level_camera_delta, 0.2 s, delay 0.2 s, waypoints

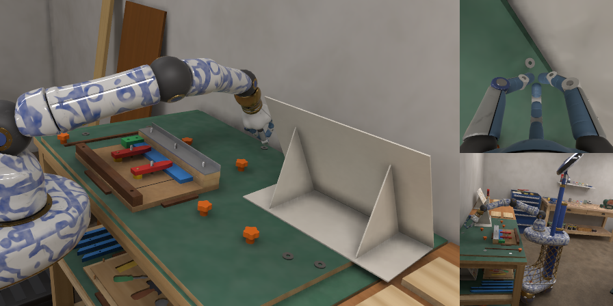R 147 521 1366, 35 79 51, 89 -10 -45, 9, tips 0 -12 146, 10 6 145, -11 7 145. Base. Camera 593, 3 39 92, 100 -8 0

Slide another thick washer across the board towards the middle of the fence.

R500500500500501500497t500502499i498499499m502498499 B500501500
